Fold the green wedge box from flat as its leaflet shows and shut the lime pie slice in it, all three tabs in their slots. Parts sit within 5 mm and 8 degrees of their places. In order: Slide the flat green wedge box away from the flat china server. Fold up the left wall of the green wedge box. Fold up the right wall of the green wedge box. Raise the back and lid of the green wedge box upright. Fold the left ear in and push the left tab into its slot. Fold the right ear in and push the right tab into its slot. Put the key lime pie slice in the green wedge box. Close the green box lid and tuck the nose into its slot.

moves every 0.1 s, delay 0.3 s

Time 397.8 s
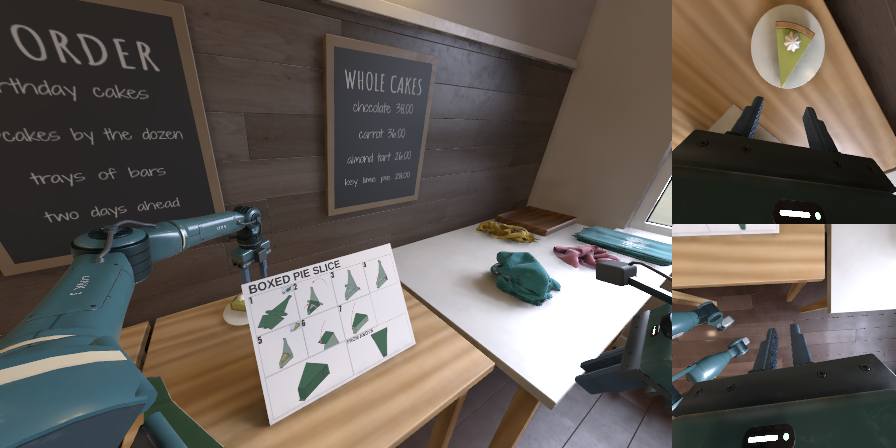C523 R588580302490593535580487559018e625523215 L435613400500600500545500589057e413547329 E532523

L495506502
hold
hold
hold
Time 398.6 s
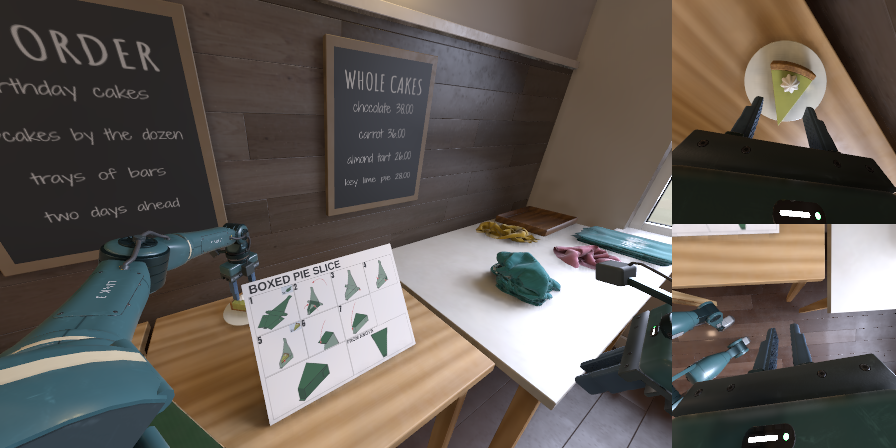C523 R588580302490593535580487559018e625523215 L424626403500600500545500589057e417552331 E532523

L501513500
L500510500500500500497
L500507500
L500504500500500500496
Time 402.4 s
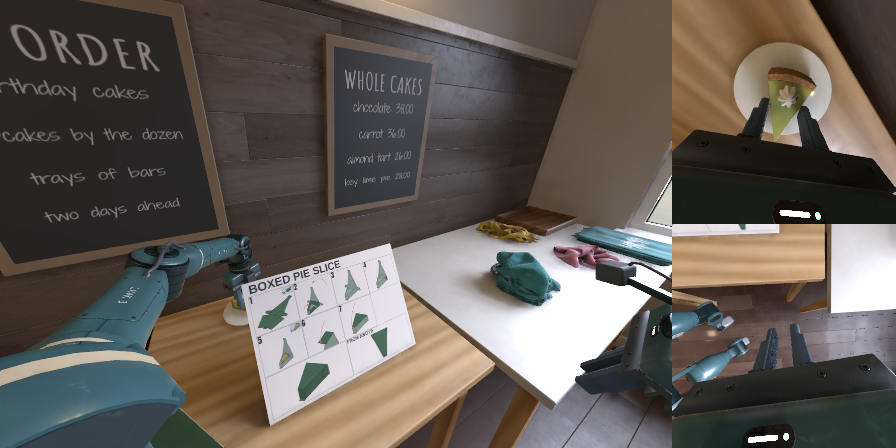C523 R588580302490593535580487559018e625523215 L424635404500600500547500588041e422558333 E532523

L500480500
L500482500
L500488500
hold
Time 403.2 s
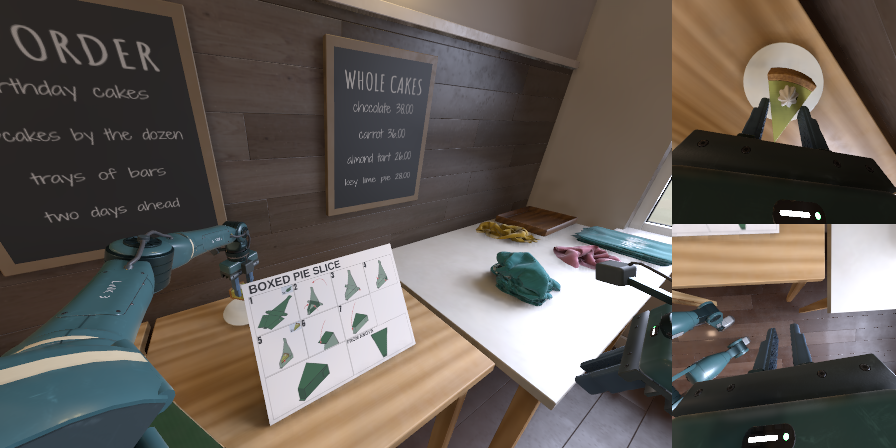C523 R588580302490593535580487559018e625523215 L424625404500600500547500588041e419552332 E532523

L514476493500514500500
L523467488500517500500
L529465485500517500500
L534465484500515500500
L536466484500513500500
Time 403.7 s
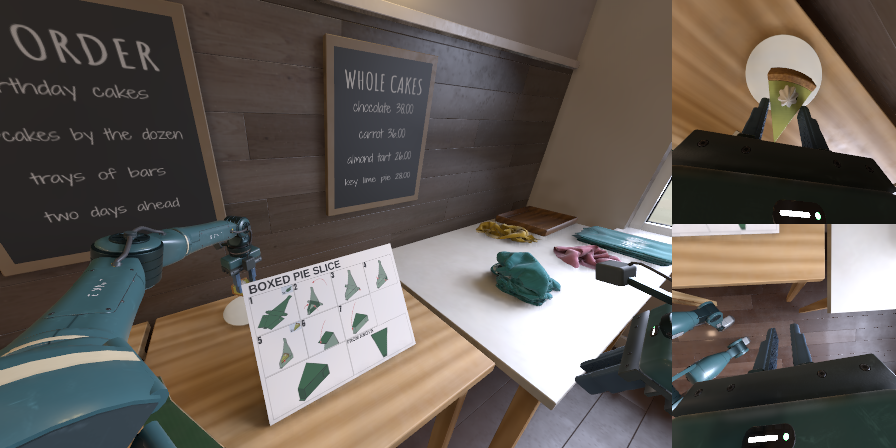C523 R588580302490593535580487559018e625523215 L428618402500600500558500582041e416550330 E532523

L536466484499510500500
L534466485499507499500
L530470487500505499500
L524476489500504500500e504490502
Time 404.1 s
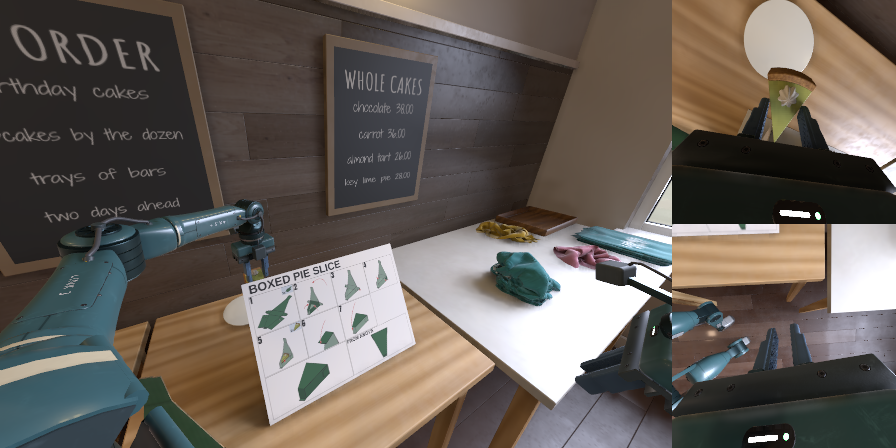C523 R588580302490593535580487559018e625523215 L442604396499600501574500568041e411545328 E532523

L514486494
L506495498
hold
hold
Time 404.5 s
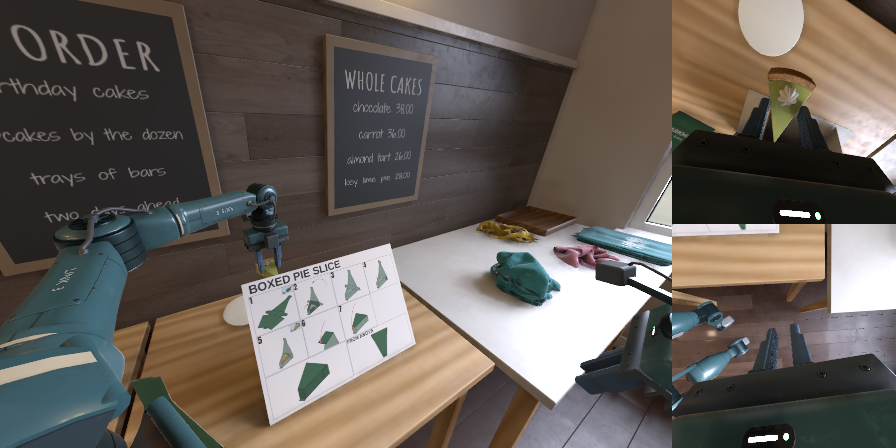C523 R588580302490593535580487559018e625523215 L454592391500600500578500562041e412541328 E532523

B499500501
B497501506
B492502516
B487503528
B481504540
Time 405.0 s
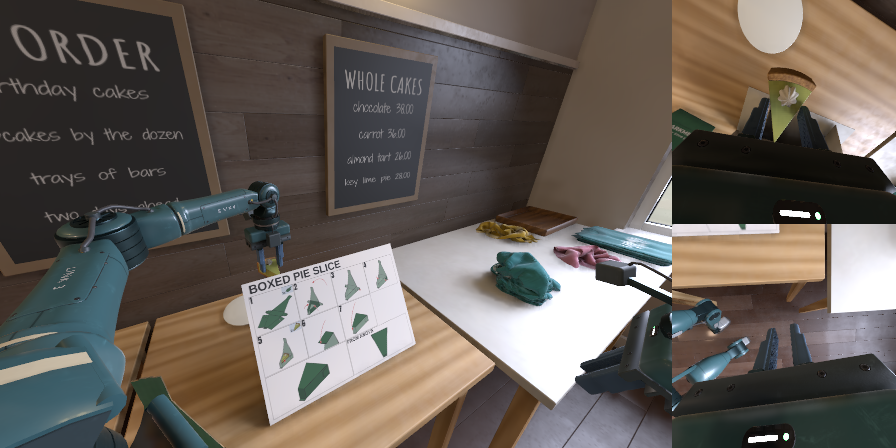C523 R588580302490593535580487559018e624523215 L454592390500600500578500562041e413540328 E532523

B476505551
B471506560
L499499499 B467507567
B464507573
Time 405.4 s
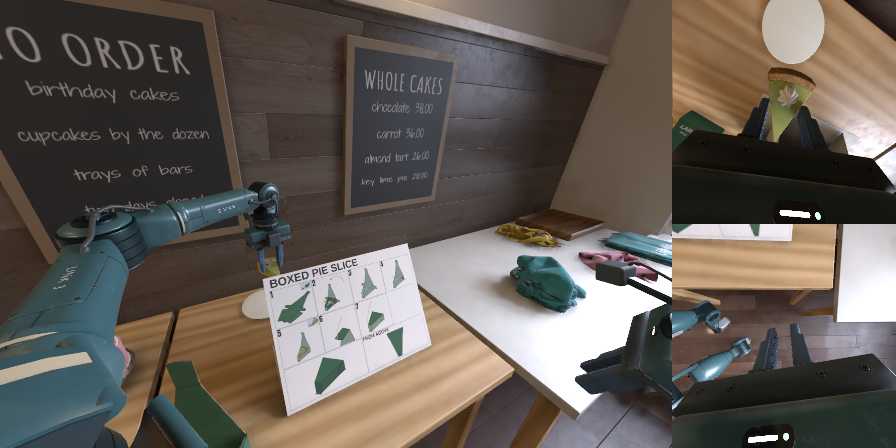C523 R588580302489593535580487559018e624523215 L454592390500600500578500562041e412540328 E532523

B462507578
B461506581
B461507581
B462507579
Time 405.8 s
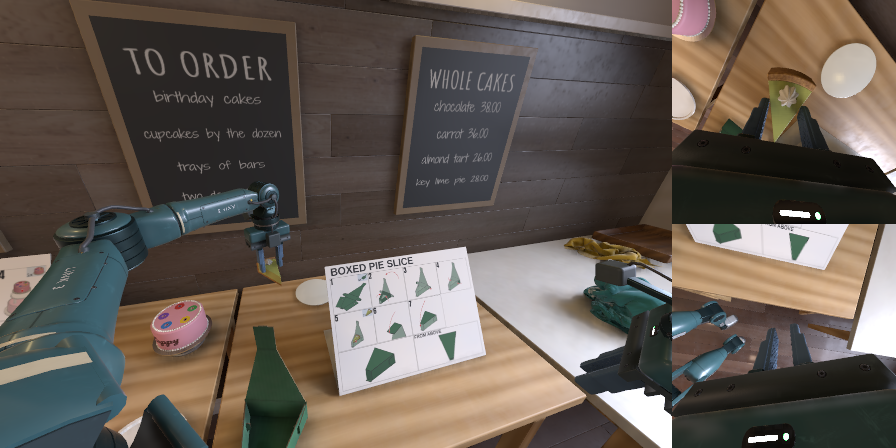C523 R588580302490593535580487559018e625523215 L454592390500600500578500562041e412540328 E532523

B464507576
B466506572
B469506565
B472505557
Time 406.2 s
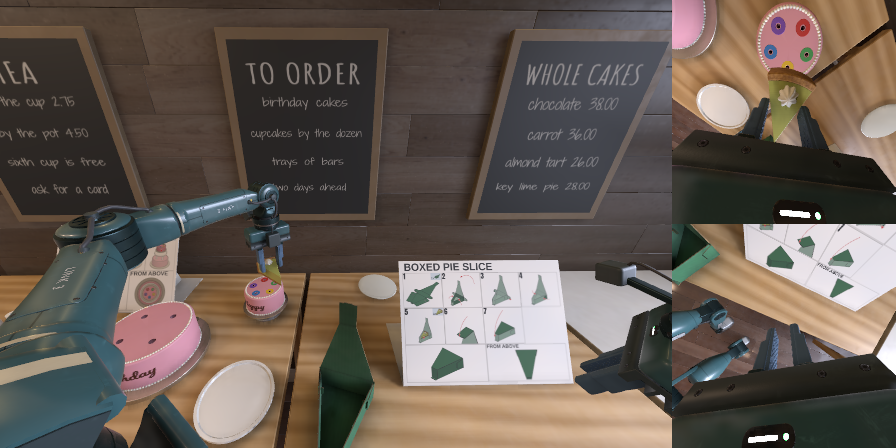C523 R588580302490593535580487559018e625523215 L454592390500600500578500562041e412540328 E532523

B477504547
B483504536
B489503525
B494502513
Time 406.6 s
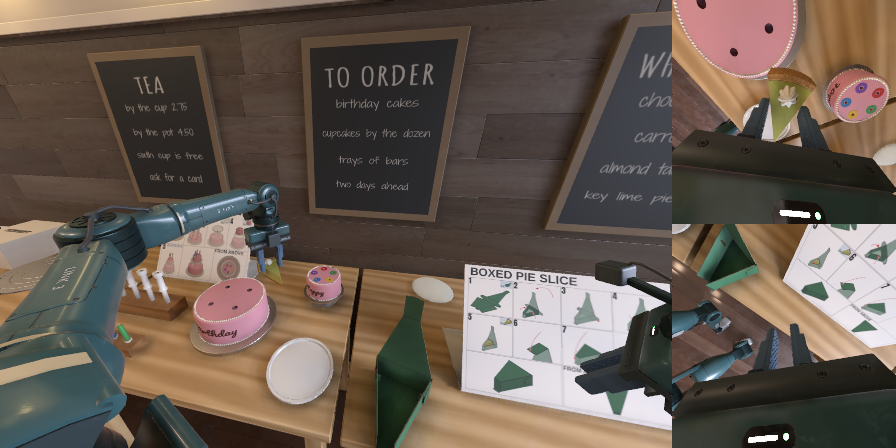C523 R588580302490593535580487559018e625523215 L454592390500600500578500562041e413540328 E532523

hold
hold
hold
hold
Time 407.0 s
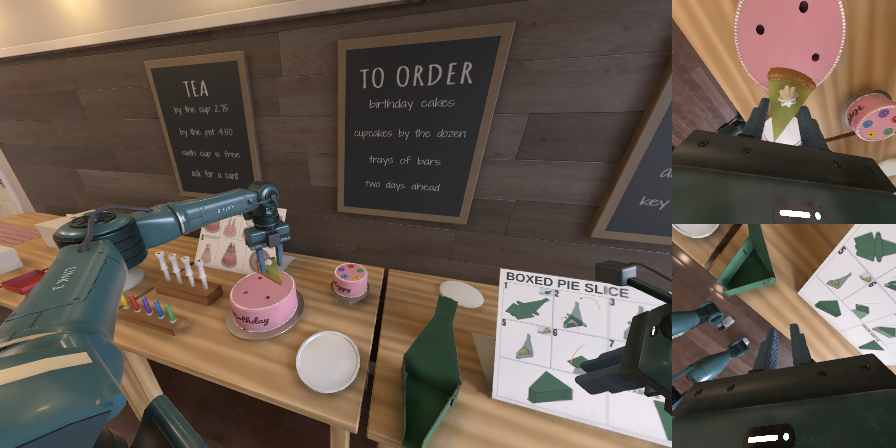C523 R588580302490593535580487559018e625523215 L454592390500600500578500562041e413540328 E532523

hold
hold
hold
E490510
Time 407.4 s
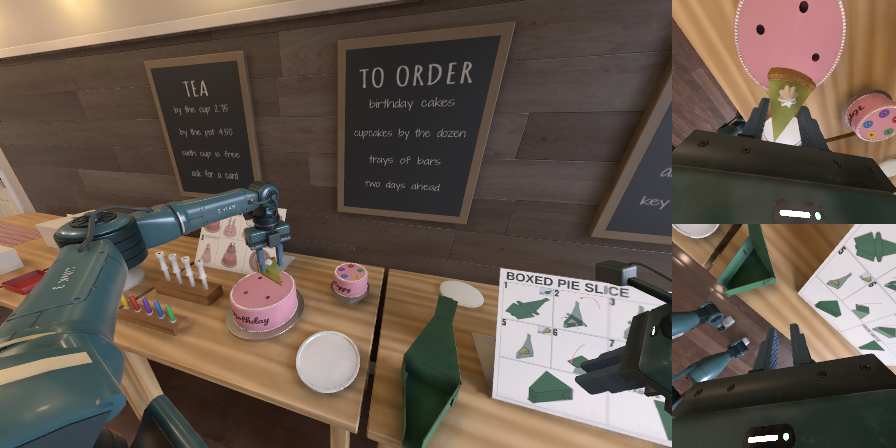C523 R588580302490593535580487559018e625523215 L454592390500600500578500562041e412540328 E532523

E466536
E435567
E412591
E408596
E426577
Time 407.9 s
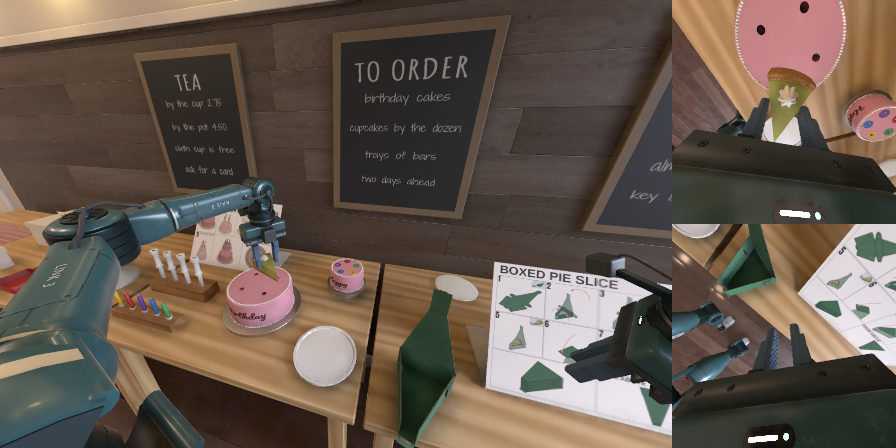C525 R585579306488593535578487562018e625522220 L448591388500600500576500565041e409540325 E530525

hold
hold
hold
hold
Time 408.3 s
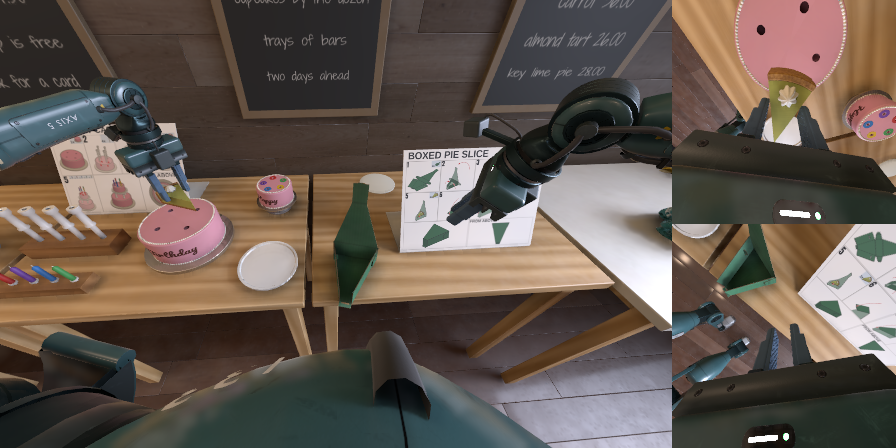C546 R553572333477593528551487585018e620514266 L396584363500600500548500588041e381532290 E509546

hold
hold
hold
R508501509503495493513 L515503497500506500500
R517501519507491486527 L532506493500512500500
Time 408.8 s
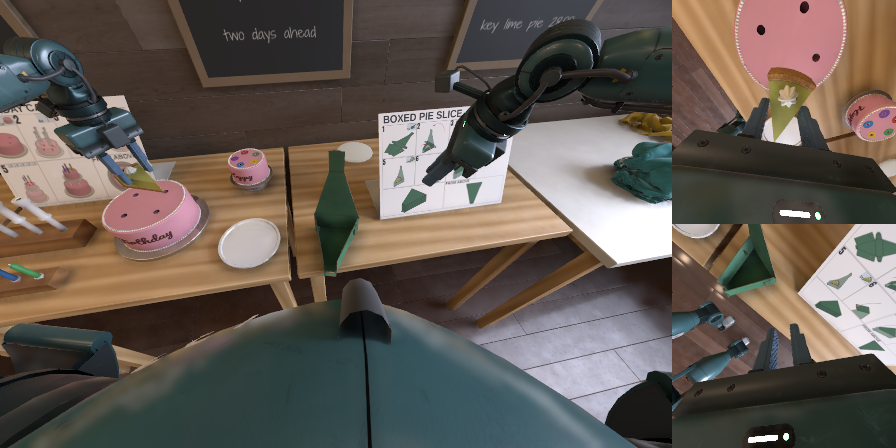C550 R545571337475593527545487588018e618513276 L387582356500600500542500591041e377531282 E505551

R522501526509488482500 L545508490500517500500
R524501527509487481525 L551508488500521499500
R523501527508487480500 L553508485499526499500
R520501526507489481500 L551508483499529499500
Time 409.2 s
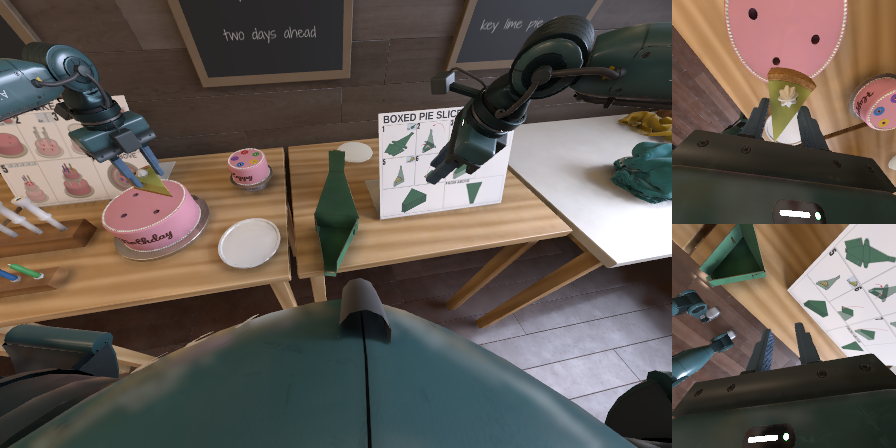C550 R550571343484594531535476591035e616512277 L395584354499600500552500585041e377531282 E505551

R512500517505493488500 L544507484500528499500
L539506486500526499500e504497506
R501500500 L541507486500525500500
L548509487500525500500
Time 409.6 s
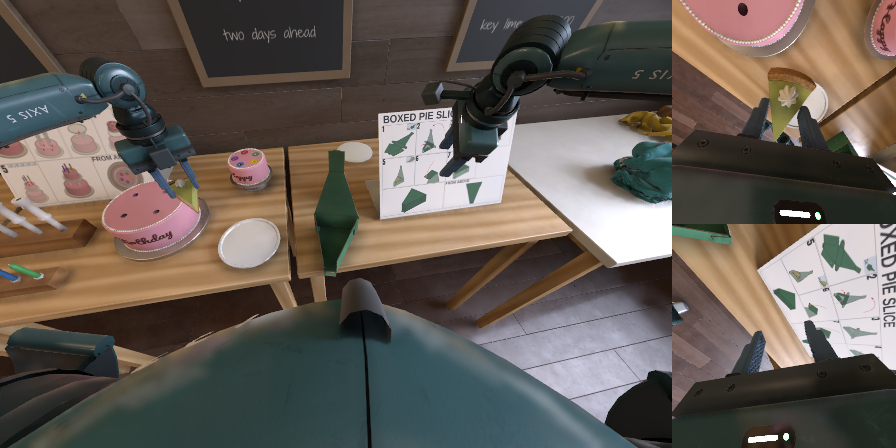C550 R559571354503592540511460591056e612510281 L416588348500600500580500560041e378532284 E505551

L552512489499522500500
L554513492499518499500
L554514493500515499500
L554514494500512500500e530501530
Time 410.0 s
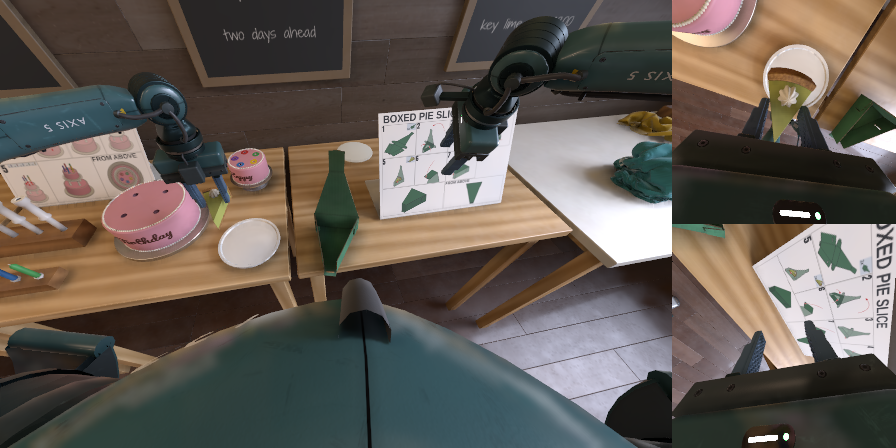C550 R559571354504591541509459591056e612510281 L435591343500600500596500528041e381532288 E505551

L554514496500510500500e534499530
R500500500 L554514497500509500500
L553514497500507499500
L554514498501506499500
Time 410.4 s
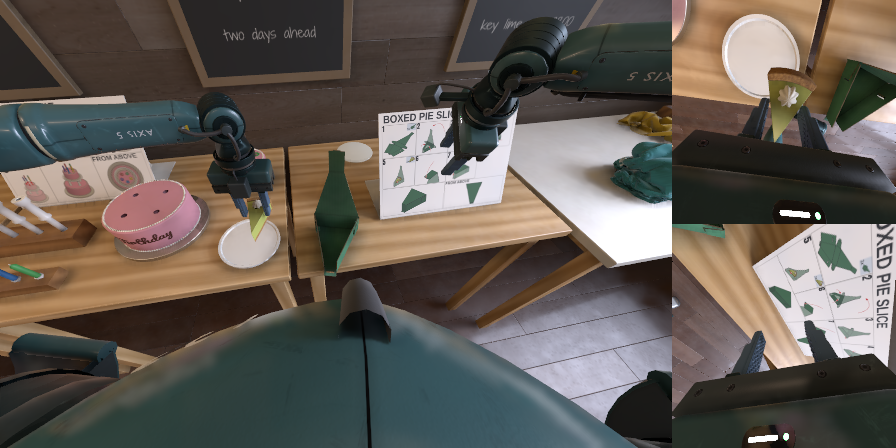C550 R559571354504591541509459591056e612510281 L458597340500600500600501507041e392533301 E505551

L554514499501506500500
L554514498500506500500
L548512498500505499500
L539510499501504499500
